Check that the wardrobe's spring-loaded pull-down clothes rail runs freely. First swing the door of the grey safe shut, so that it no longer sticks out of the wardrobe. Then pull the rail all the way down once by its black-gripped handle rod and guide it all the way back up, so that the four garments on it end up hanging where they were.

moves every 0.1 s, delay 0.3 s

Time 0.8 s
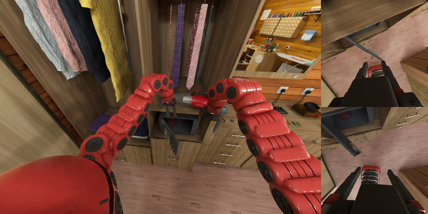C539 R565622353500600500591500460080e573559304 L520628386526596500586476456033e476571346

L487520505509503482500
L487529502511502486500
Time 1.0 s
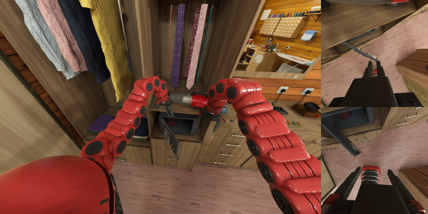C539 R565622353500600500591500460080e573559304 L519629389539592501582466453004e470578347

L487537499512502491500
L490545496513502496500
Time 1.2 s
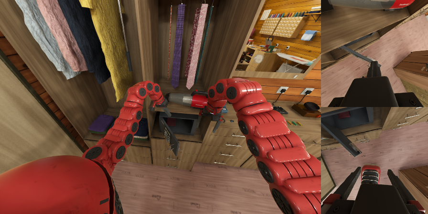C539 R565622353500600500591500460080e573559304 L517631391547588504577460451000e465587346

L491553493513502502500
L496558487513501507500
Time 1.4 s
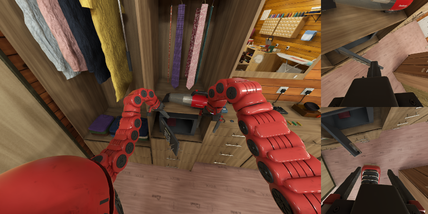C539 R565622353500600500591500460080e573559304 L514638392558581510571456446000e463598342

Re499499503 L499559482513500512500e554542460
L503556476514499514500e556540453
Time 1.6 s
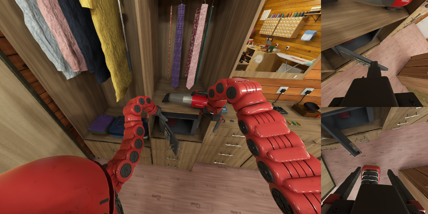C538 R565622353500600500591500460080e573559304 L511647392560578516570459441000e467609336

L506552473514498516500
L511544473514497515500
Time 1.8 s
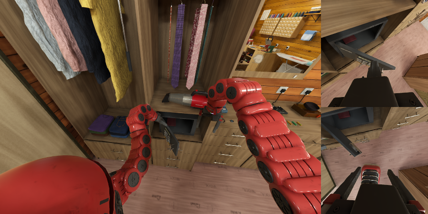C539 R565622353500600500591500460080e573559304 L510658389557579523571467438000e475618330

L515534478513497513500
L520521487510497508500
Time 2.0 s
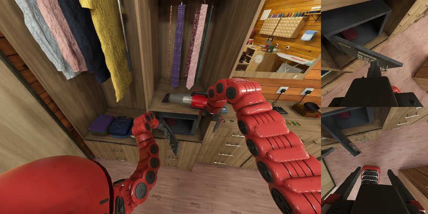C538 R565622353500600500592500460080e573559304 L511669385550581530574478436000e486626321

L524510496508498503500
L527502505507498499500
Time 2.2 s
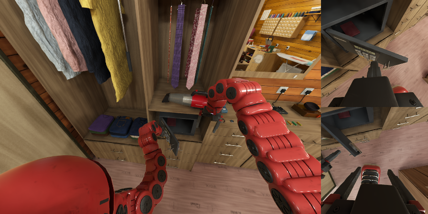C538 R565622353500600500591500460080e573559305 L512678380542583538576491436000e494633311

L529499509506498497500
L532498513506497496500
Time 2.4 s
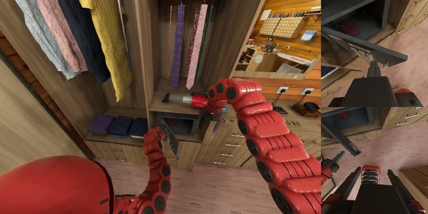C538 R565622353500600500591500460080e573559305 L516681378537582544578498437000e499638302

L536497517506497496500
L539497523507496495500
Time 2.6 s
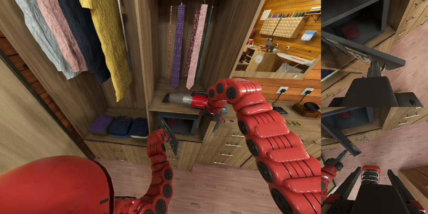C538 R565622353500600500591500460080e573559305 L521682379537580547579500438000e502639299

L541497528508496494500
L539497533509496493500
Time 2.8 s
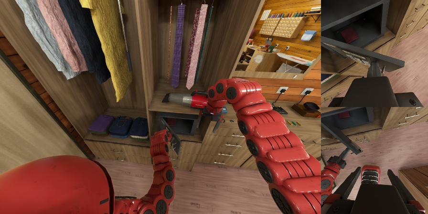C538 R565622353500600500591500460080e573559305 L525682381538578550579500439000e504639298

L537497535509496493500
L534496539509496494500
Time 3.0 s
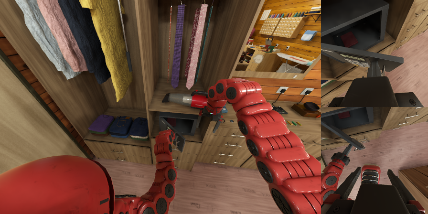C538 R565622353500600500591500460080e573559305 L534682387539574555581500442000e506639299

L531496540509496494500
L525497539509496494500
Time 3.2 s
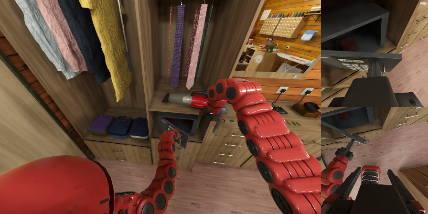C538 R565622353500600500591500460080e573559305 L541682393540570559583500444000e507640302

L518498536508496494500
L513497532507497495500
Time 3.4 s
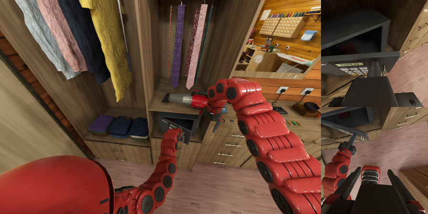C538 R565622353500600500591500460080e573559305 L548682400540565564584501446000e507640306

L509498528506498496500
L506497525505498496500
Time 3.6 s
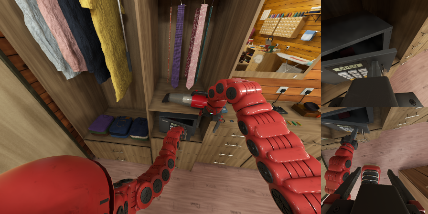C538 R565622353500600500591500460080e573559304 L553682407541560569586501449000e505640312

L505497521504498497500
L502498517503498498500
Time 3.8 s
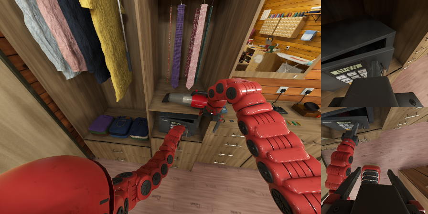C538 R565622353500600500591500460080e573559304 L555682413541556572587501450000e504639318

L501496513503499498500
L497499499
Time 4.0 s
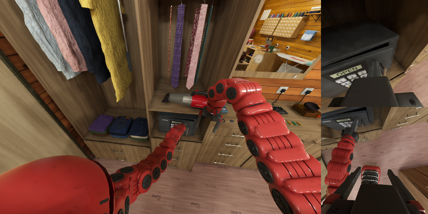C538 R565622353500600500591500460080e573559304 L556682417541554573587501451000e503638323

L495499484
L490498467
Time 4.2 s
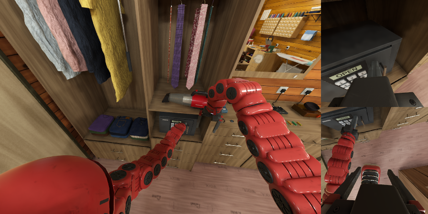C538 R565622353500600500591500460080e573559304 L557682421541551576588500452000e503637326

L486498456
L484498451
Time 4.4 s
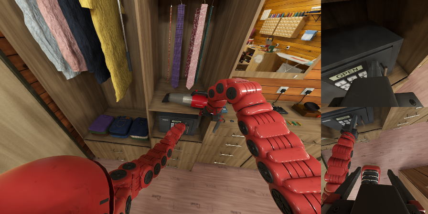C539 R565622353500600500591500460080e573559304 L557682421541551576588500452000e503637327

L484498453
L486499462501499500500
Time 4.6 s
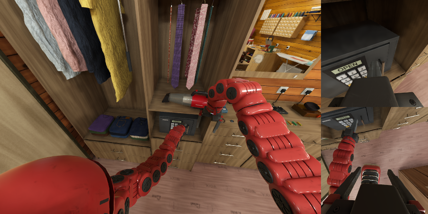C539 R565622352500600500591500460080e573559304 L555682414542551575588500452000e503641320

L490500473
L494499486
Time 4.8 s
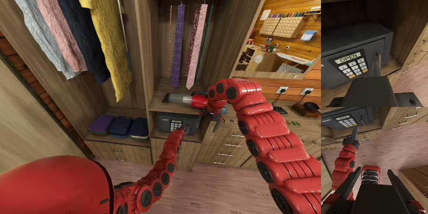C538 R565622353500600500591500460080e573559305 L552682405542550576588499452000e505644309

hold
hold
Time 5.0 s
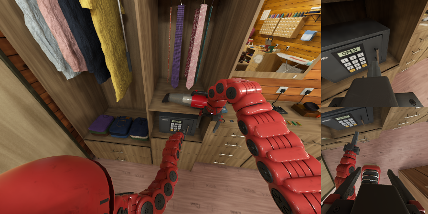C538 R565622353500600500591500460080e573559305 L550682400542551575588499452000e508646300

hold
L499498499
